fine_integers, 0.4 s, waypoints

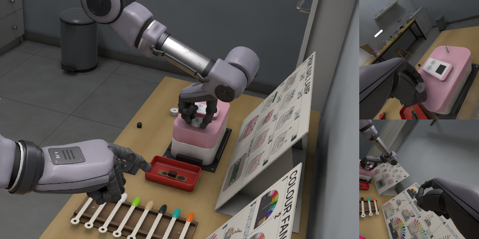R 329 -200 292, 35 33 -88, 64 60 48, 0, tips 32 78 95, 26 110 122, 5 41 64, -11 37 59, -27 36 54. L 328 327 116, 0 0 -100, 92 -40 0, 23, tips 15 -28 124, 22 -66 126, 5 -65 125, -11 -40 66, -27 -37 59. Base. Camera 539 -686 759, -21 82 -53, 95 30 10
32913,-20004,29248,11416,26254,6737,0,3246,7779,9479,2643,11006,12178,500,4052,6379,-1122,3736,5858,-2680,3598,5431,32758,32660,11582,26289,17156,51,2307,1527,-2760,12426,2215,-6592,12557,500,-6543,12499,-1128,-3982,6592,-2700,-3741,5935,0,0,0

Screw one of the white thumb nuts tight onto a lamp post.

32920,-20016,29255,11416,26253,6736,0,3244,7862,9474,2673,11018,12174,500,4054,6370,-1112,3717,5836,-2673,3602,5423,32838,32600,11582,27070,15906,48,439,1726,-5202,11623,2117,-5207,12143,500,-5385,12107,-1128,-3982,6292,-2700,-3741,5734,1,12,-1
